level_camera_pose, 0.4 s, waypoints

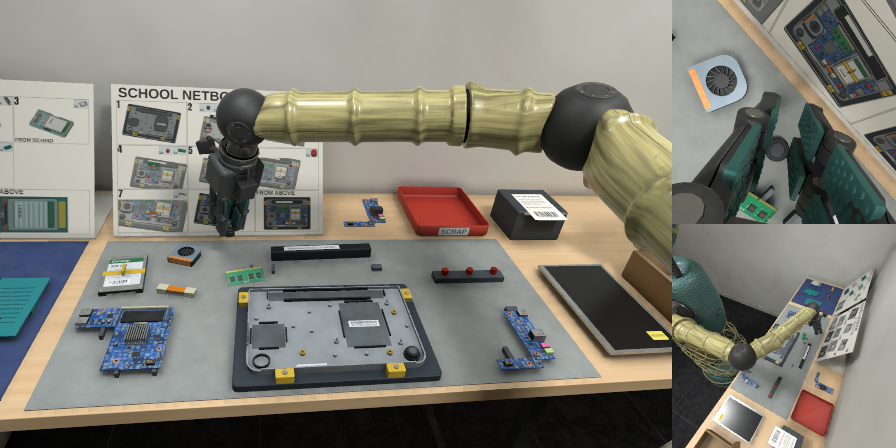R -168 459 744, -22 94 26, 77 0 64, 18. Camera 540, 4 52 85, 100 -8 0
R458615436478594526577500564018

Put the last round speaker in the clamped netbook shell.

R471611400473593527584509554009
